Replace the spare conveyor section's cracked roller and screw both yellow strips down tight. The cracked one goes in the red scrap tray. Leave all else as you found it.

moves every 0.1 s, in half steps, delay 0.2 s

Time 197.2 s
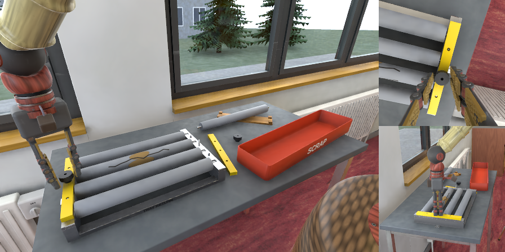C527 R424580344500600500414500449037e508452316

R503496500499620502500
R503496500500620500500
R503496500500618500500
R503496500499618502500
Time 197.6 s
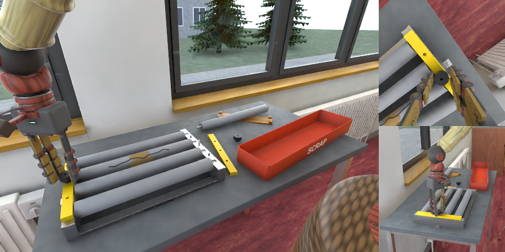C527 R424580344500600500407500536037e508452316

R503496500499620502483
R504496501499620502500
R503496500500610500500
R503496500500570500500
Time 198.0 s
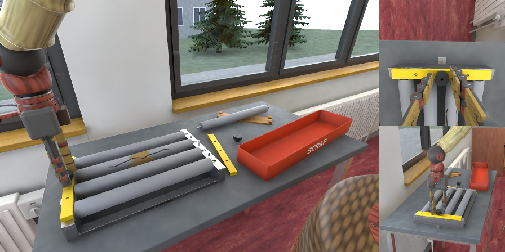C527 R424580344500600500459500591037e508452316

hold
hold
hold
hold
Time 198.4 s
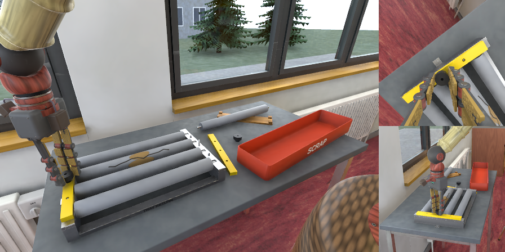C527 R424580344500600500511500599028e508452316

R503496500500500500490
hold
hold
R503496500500450500500
R503496500500400500500
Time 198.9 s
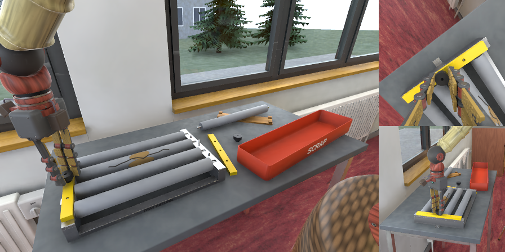C527 R424580344500600500511500599027e508452316

R503496500502382501500
R503496500502382501500
R503496500502382501500
R503496500502380501500
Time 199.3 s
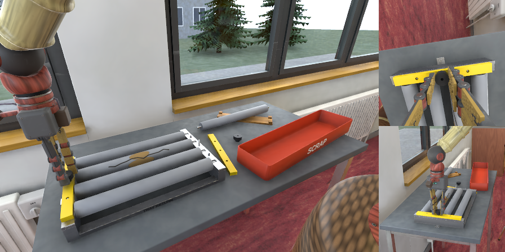C527 R424580344500600500444500583027e508452316

R503496500502380501500
R502496501503380500500
R502496501503380500500
R502496501502382501500
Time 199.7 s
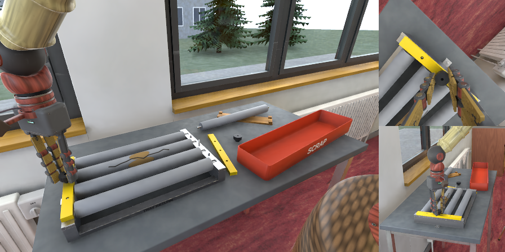C527 R424580344500600499400500508027e508452316

R502496501502382501500
R502496501502380501500
R502496501502380501500
R502496501502380501500
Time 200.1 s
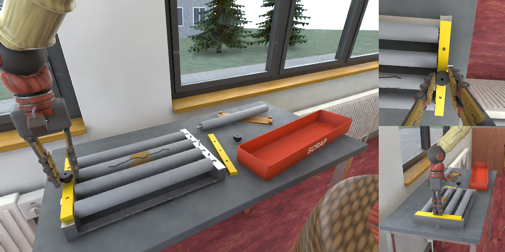C527 R424580344500600500431500427027e508452316

R500496500502382501500
R501496498502382501500
R501496498502380501500
R501496498502380501500
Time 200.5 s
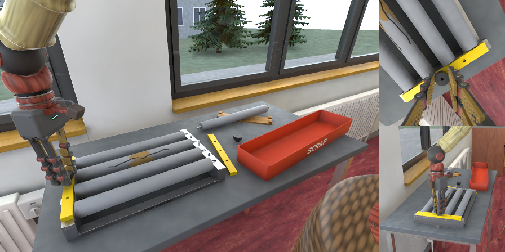C527 R424580344500600499514499401027e508452316

R501496498502380501500
R501496498502380501500
R501496498502380501500
R501496498502382501500
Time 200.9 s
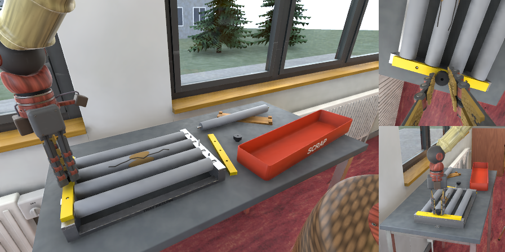C527 R424580344501600499586499450027e508453316

R503496500502382501500
R503496500502380501510
R503496500502380501500
R503496500500390503500
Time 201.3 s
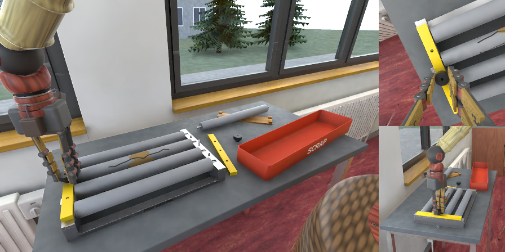C527 R424580344501600500593499536027e508453316

R503496500500430503500
hold
hold
hold
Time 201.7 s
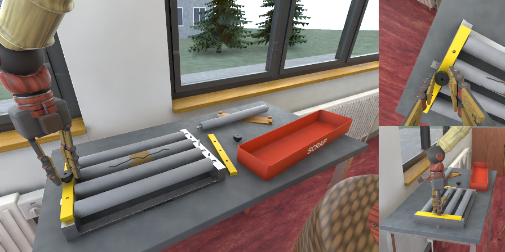C527 R424580344500600500554500584029e508452316

R503496500500500500500
hold
hold
R504496501500550500500
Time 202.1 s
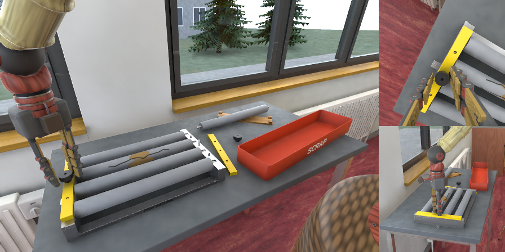C527 R424579344500600500553500585037e508452316

R506496499500600500500
R504496501499618502500
R503496500499618502500
R503496500500620500500
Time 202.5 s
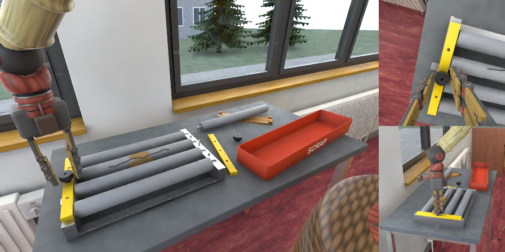C527 R424579344500600500580500561037e508452316

R503496500500620500500
R503496500500620500500
R503496500499618502500
R503496500499618502500
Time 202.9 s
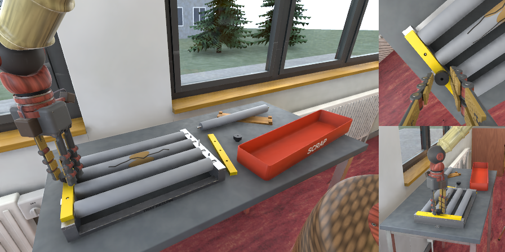C527 R424580344500600500597500476037e508452316

R504496501500620500500
R503494500500620500500
R501496498499618502500
R503496500499618502500
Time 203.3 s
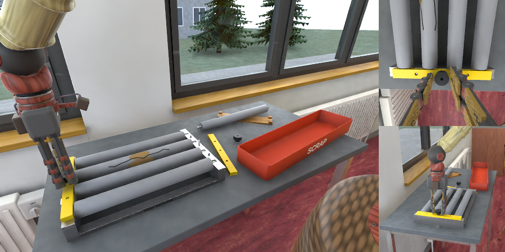C527 R424579344500600500531500405037e508452316

R504496501499620502500
R504496501499620502500
R503496500497620500500
R503496500497618500500
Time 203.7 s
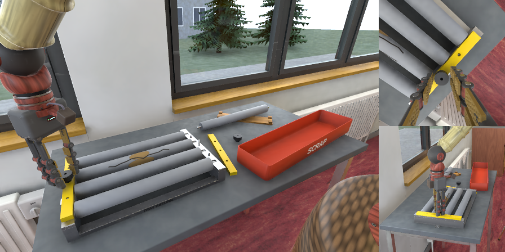C527 R424579344500600500455500411037e508452316

R503496500500618500500
R503496500500620500500
R503496500499620502500
R504496501499618502500
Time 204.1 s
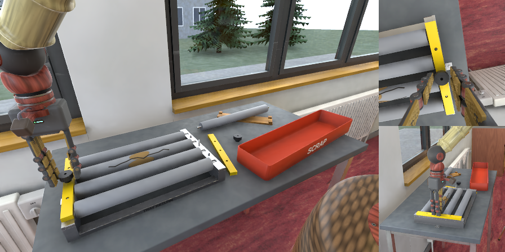C527 R424580344500600500400500491037e508452316

R504496501499618502500
R503494500499620502500
R503496500500620500483
R503496500500618500500
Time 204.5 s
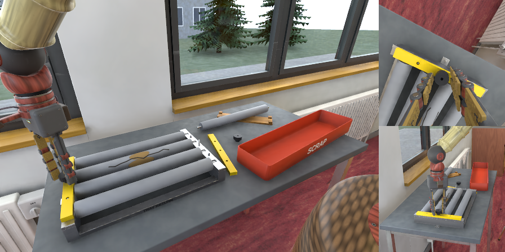C527 R424579344500600500423500564037e508452316

R501496498499610502500
R503496500499570502500
hold
R504496501500504500500
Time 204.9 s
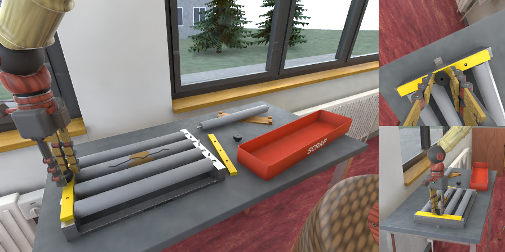C527 R424579344500600500500500600030e508452316

hold
hold
R503496500500498500490
hold
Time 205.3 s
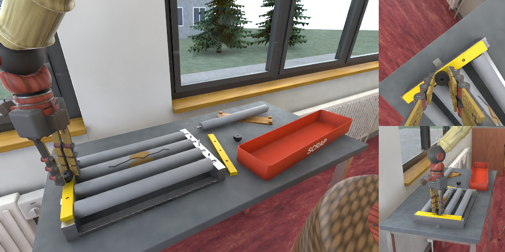C527 R424579344500600500512500599027e508452316

R504496501500500500500
hold
R504496501500492500500
R503496500500450500500
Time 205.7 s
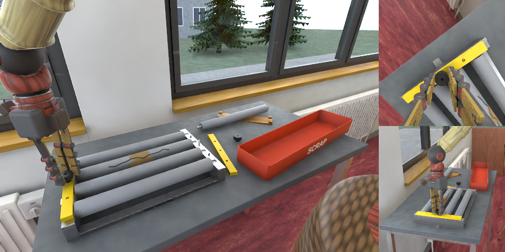C527 R424579344500600500511500599027e508452316

R503496500501406498500
R503496500503384500500
R503496500502380501500
R503496500500382500500
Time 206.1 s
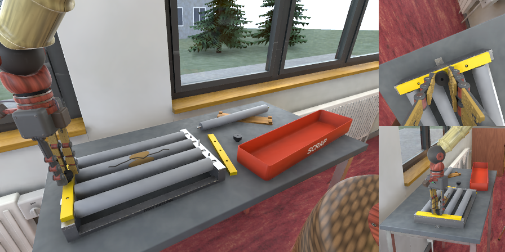C527 R424579344500600500475500597027e508452316

R503496500503382500500
R503496500502380501500
R503496500502380501500
R502496501503380500500
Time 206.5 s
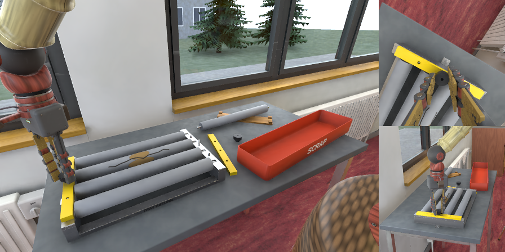C527 R424579344500600500405500530027e508452316

R502496501503380500500
R502496501502382501500
R502496501502382501500
R502496501502380501500
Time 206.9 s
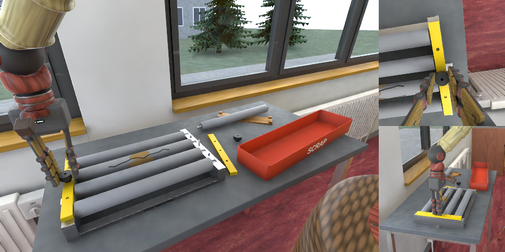C527 R424579344500600500411500454027e508452316

R502496501502380501500
R502496501503382500500
R500496500503382500500
R501496498502380501500
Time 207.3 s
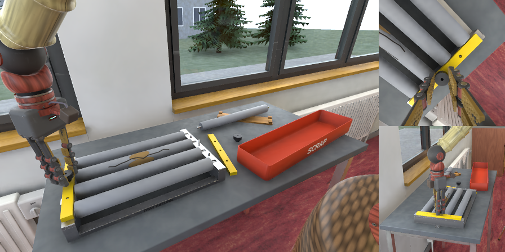C527 R424579344500600499481499402027e508452316

R501496498502380501500
R501496498502380501500
R501496498502380501500
R501496498502382501500
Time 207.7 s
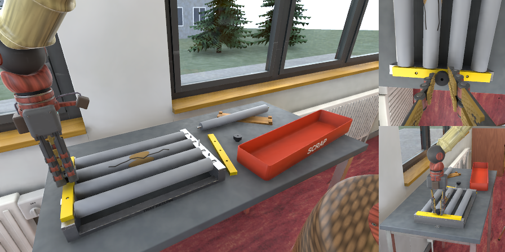C527 R424579345500600499565499424027e508452316

R501496498502382501500
R501496498502380501500
R503496500502380501510
R503496500502380501500
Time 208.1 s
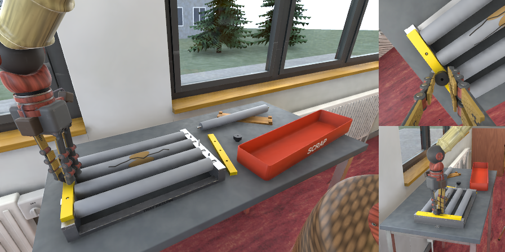C527 R424579345501600500599499514027e508452316

R503496500502390501500
R503496500500432503500
R503496500500474503500
hold
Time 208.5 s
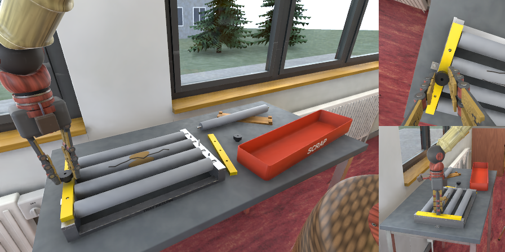C527 R424579344501600500557500582028e508452316

hold
R503496500500502500500
hold
hold
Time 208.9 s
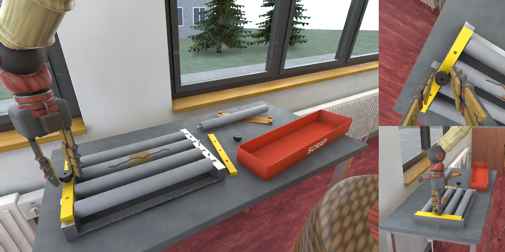C527 R424579344500600500552500585037e508452316

R504496501500550500500
R506496499500600500500
R504496498499618502500
R503496500499618502500
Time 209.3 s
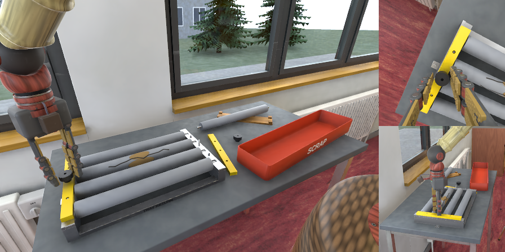C527 R424579344500600500572500569037e508452316

R502496501500618500500
R503496500500620500500
R503496500499620502500
R504496501499618502500
